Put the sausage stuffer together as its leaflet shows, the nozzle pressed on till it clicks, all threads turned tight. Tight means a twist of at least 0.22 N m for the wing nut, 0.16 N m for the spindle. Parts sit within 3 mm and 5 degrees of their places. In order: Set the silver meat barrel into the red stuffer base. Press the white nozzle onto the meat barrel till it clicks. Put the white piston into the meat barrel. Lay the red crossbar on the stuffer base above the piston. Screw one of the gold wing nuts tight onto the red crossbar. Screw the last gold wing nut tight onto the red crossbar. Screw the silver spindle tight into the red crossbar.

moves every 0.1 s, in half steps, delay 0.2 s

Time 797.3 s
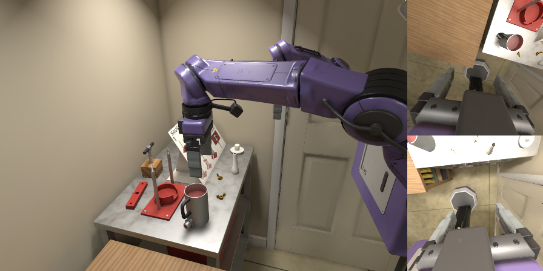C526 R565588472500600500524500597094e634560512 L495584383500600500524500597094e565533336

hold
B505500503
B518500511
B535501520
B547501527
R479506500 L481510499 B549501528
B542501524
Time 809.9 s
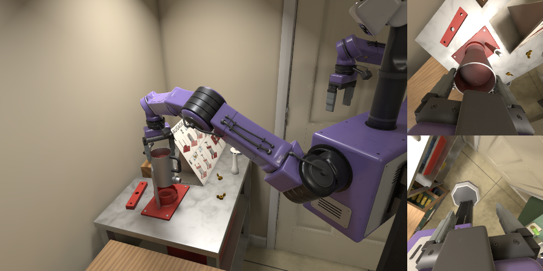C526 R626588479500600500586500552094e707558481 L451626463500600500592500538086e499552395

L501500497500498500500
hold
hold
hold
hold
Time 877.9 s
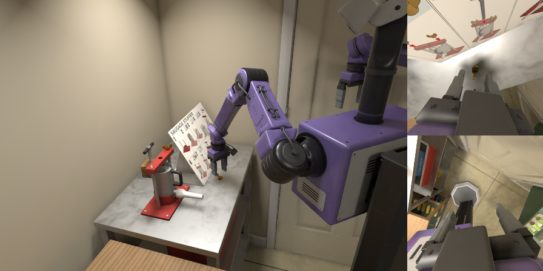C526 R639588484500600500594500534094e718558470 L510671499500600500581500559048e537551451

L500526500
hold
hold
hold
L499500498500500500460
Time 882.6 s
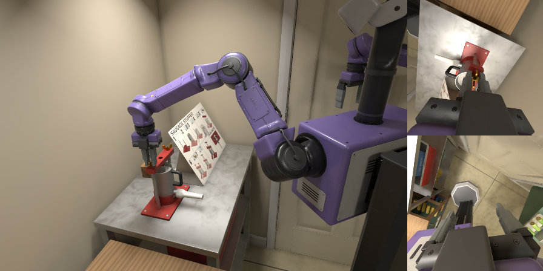C526 R639588484500600500594500534094e718558470 L445622448500600499401500513017e522537433

L500506500500584500500
L500506500500590500500
L500506500500592500500
L500506500500592500500
L500506500500588500500e487490477
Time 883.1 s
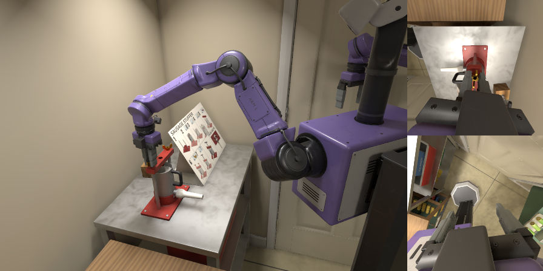C526 R640588484500600500594500534094e718558470 L445622448499600500417499555017e521535429

L500500500499570498500
L500494500499546498500
L500494500499524498500
L500494500500512500500
hold
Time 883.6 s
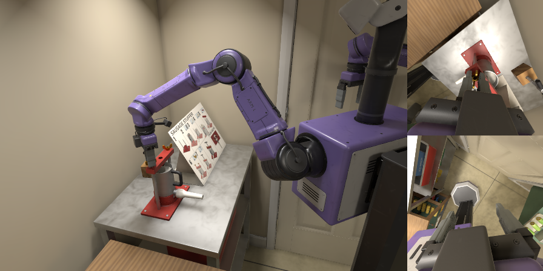C526 R639588484500600500594500534094e718558470 L445622448499600500457500590017e519533425

hold
hold
L502498499
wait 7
L502498499500500500525
hold
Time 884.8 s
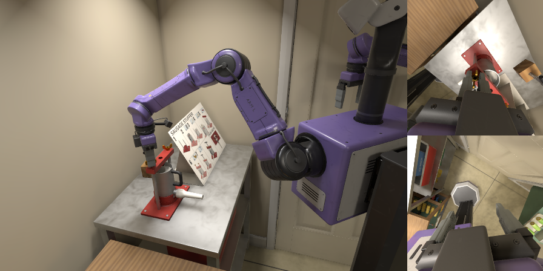C526 R639588484500600500594500534094e718558470 L445622448499600500462500593017e518533425

hold
hold
L498502501
L498494504
L494484510
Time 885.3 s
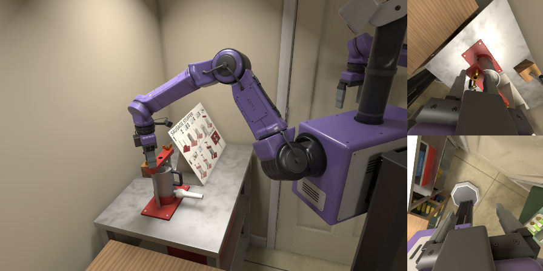C526 R639588484500600500594500534094e718558470 L445622448499600500462500593042e519533424

L483480510499496498500
L464486505500492500500
L453494501499490498500
L448500506502490499500
L461500520502490499500
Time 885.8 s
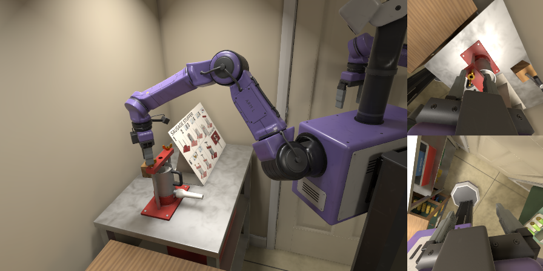C526 R640588484500600500594500534094e718558470 L442619449500600499460500592042e517534425

L479502532500488500500
L501500543501488502500
L520500548501488502500
L538500543501488502500
L550500532500488500500
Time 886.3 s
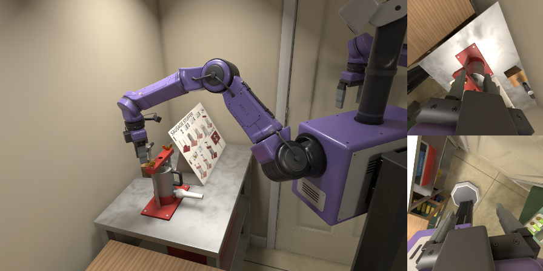C526 R639588484500600500594500534094e718558470 L436619454500600500453500588042e511539426

L554500515500488500500
L552498498500488500500
L538498481500488500500
L522500465500488500500
L501502453499488498500
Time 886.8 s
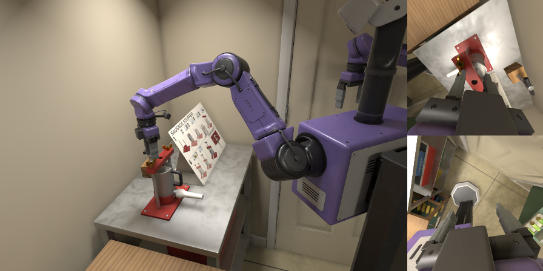C526 R639588484500600500594500534094e718558470 L445620458499600500446500584041e518536429

L482500448499488498500
L465500451499488498500
L450500457500490500500
L442502471500490500500
L443502489500490500500
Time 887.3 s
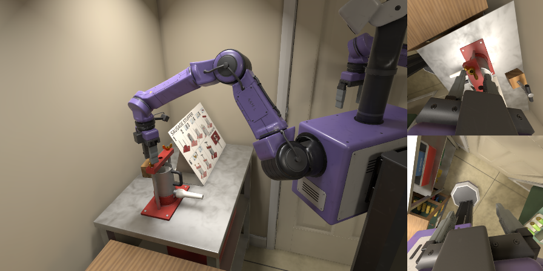C526 R640588484500600500594500534094e719558470 L444619450500600500439500579042e519534427

L457502508500488500500
L470500528500488500500
L491500542500488500500
L508500551501488502500
L526500550501488502500
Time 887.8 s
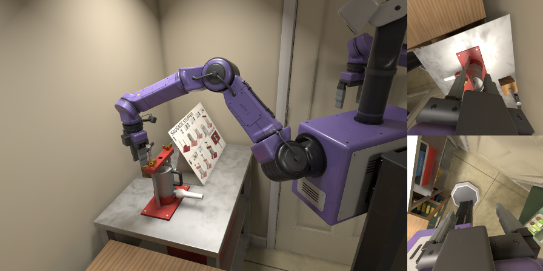C526 R639588484500600500594500534094e718558470 L435620449501600500433501574042e511539426

L539500545501488502500
L549500530500488500500e540490521
L551500513500488500500
L542498490500488500500
L530498472500488500500
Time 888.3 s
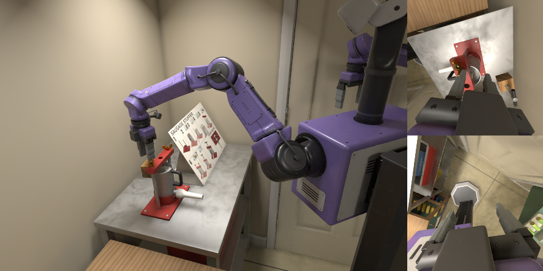C526 R639588484500600500594500534094e718558470 L441620458500600500427500568041e515539430

L512500456499490498500
L497500446499488498500
L479500443499488498500
L464500445500488500500
L452500456500488500500
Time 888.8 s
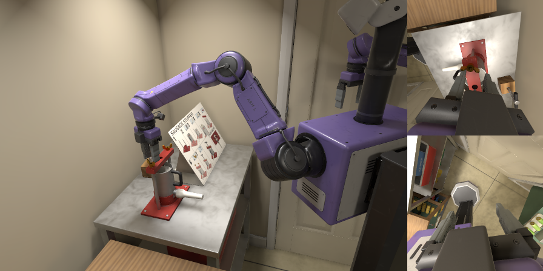C526 R639588484500600500594500534094e718558470 L445620452500600500422500562042e520536430

L448502472500490500500
L452502497500490500500
L464502518498490501500
L480500539500488500500
L495500551500488500500
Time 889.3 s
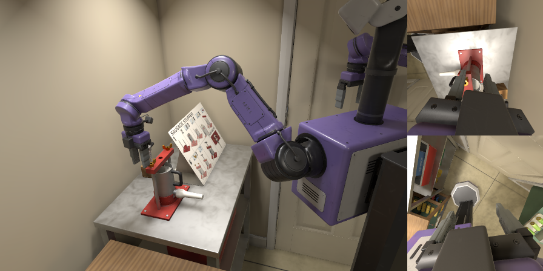C526 R639588484500600500594500534094e718558470 L436620446500600500417500555042e514538427

L513500555500488500500
L527500552501488502500
L540500542501488502500
L545500527500488500500
L543500503500488500500
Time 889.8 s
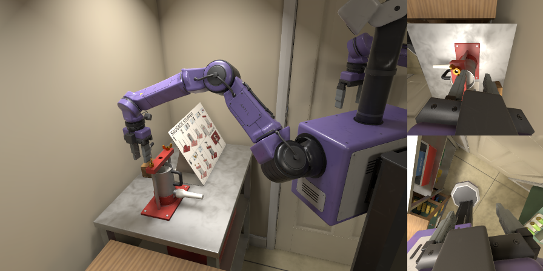C526 R639588484500600500594500534094e718558470 L436620455500600500412500548042e512541430

L535500480500488500500
L524500461500488500500e526480497
L511500446500488500500e514484492
L496498440499488498500e500490488
L479500438499490498500
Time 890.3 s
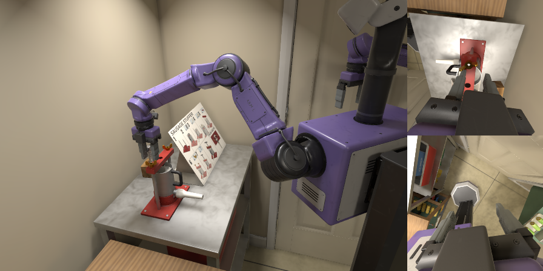C526 R639588484500600500594500534094e718558470 L443620454500600500409500541041e519538432

L465500446499490498500
L455502461500490500500
L454500484500488500500
L461500508500488500500
L471500530498488501500
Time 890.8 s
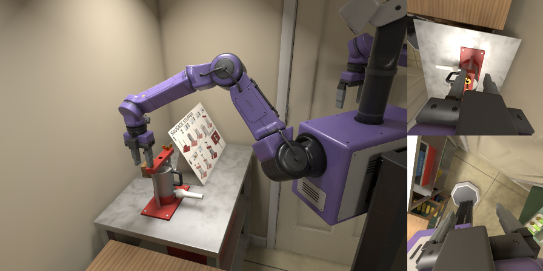C526 R639588484500600500594500534094e718558470 L438620444500600500406500534042e517537429

L483500547501488502500
L496502555501488502500
L512502558501488502500
L527500552500490500500
L538500538500490500500
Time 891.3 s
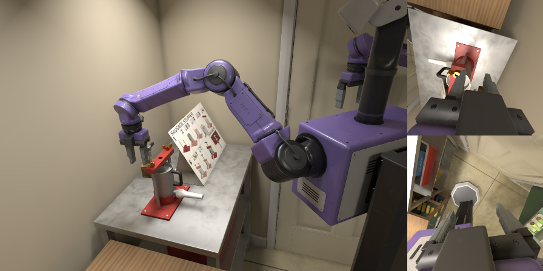C526 R639588484500600500594500534094e718558470 L434620450500600500403500525042e512541430

L542498513500488500500
L541500491500488500500
L532500468500488500500
L524500452500488500500
L515502453500466500500
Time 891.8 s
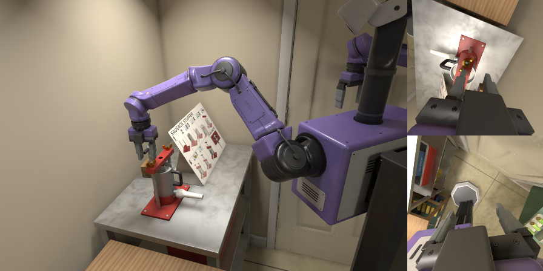C526 R639588484500600500594500534094e718558470 L441621455500600500402500518041e517540433

L513508465499432498500e516502512
L510512481499402498500e515514526
L509516492499386498500e515520531
L506514499500404500500e512516525
L505508502500440500500
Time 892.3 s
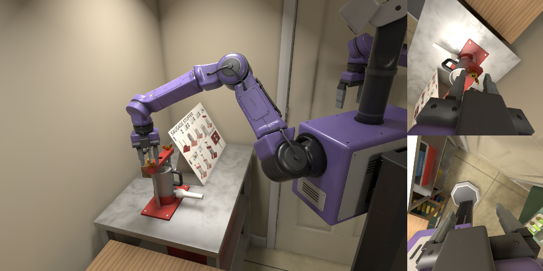C526 R639588484500600500594500534094e718558470 L444622448500600500402500478042e522538434

hold
L502500499500492500500
L499500498
hold
hold
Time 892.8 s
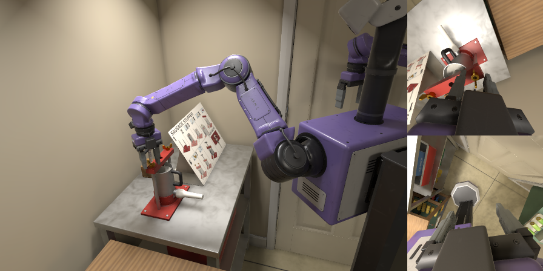C526 R639588484500600500594500534094e718558470 L445623448500600500416500446042e523540437

L500500500500500500460
L500500500500500500460
L502500499500500500470
hold
L500500500500506500500
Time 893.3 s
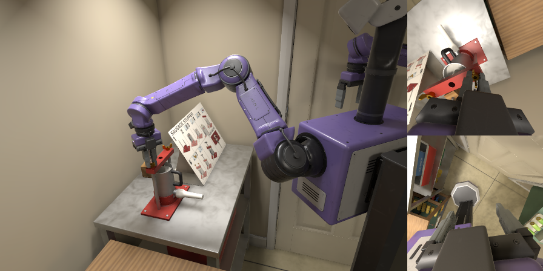C526 R639588484500600500594500534094e718558470 L445623448500600500416500446016e523540437

L500500500500528500500
L500500500500554500500
L500500500500574500500
L499500498500586500500
L499500498500590500500
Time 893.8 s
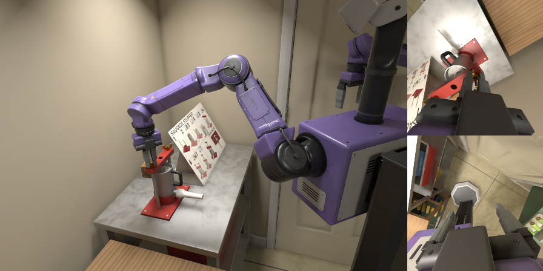C526 R639588484500600500594500534094e718558470 L445623448500600500408500462016e523540436

L499500498500590500500
L499500498500588500500e493490483
L499500498500582500500
L499500498500572500500
L499500498500562500500
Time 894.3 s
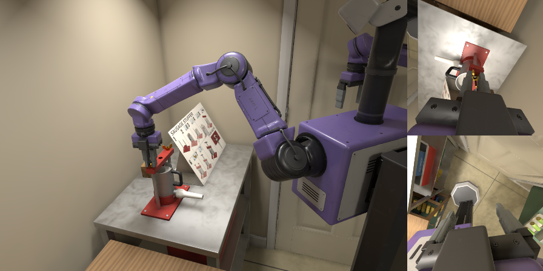C526 R639588484500600500594500534094e718558470 L445623448500600500403500523016e521537432

L499500498500556500500
L499500498500552500500
L499500498500550500500
L500500500500544500500
L500500500500530500500
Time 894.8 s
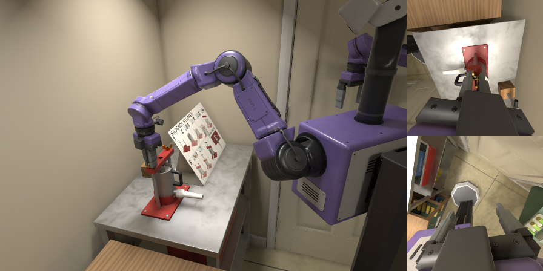C526 R639588484500600500594500534094e718558470 L445623448500600500421500561016e520535429

hold
hold
hold
L499500498500504500526
L499500498500502500500
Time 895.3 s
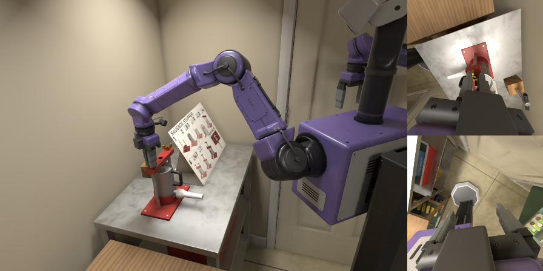C526 R639588484500600500594500534094e718558470 L445623448500600500431500572016e519535428

L499500498500500500500
L500498500
L500494500
L500474500500498500500
L500452500500496500500
L497432499500484500500
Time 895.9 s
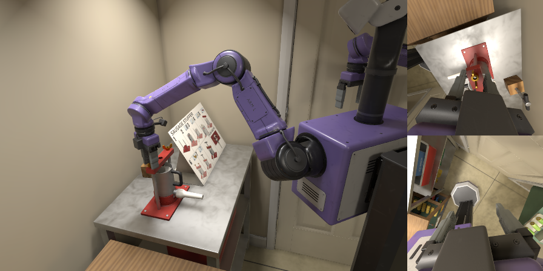C526 R639588484500600500594500534094e718558470 L445623448500600500431500573042e519535427

L495426498500470500500
L491438496500450500500
L488456495500436500516
L484470495500424500500
L484478495500418500500
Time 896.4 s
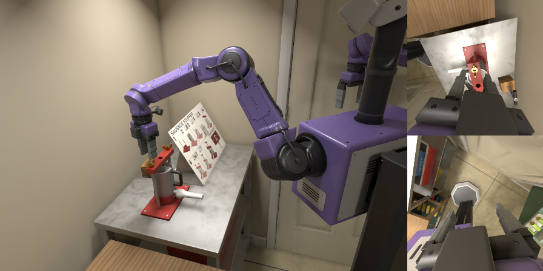C526 R639588484500600500594500534094e718558470 L444611448500600500422500562042e522532426

L484480495500418500500e496514518
L486480496500420500500e495514516
L487482498500430500500e494512515
L490486499500444500500e496508509
L493492499500464500500
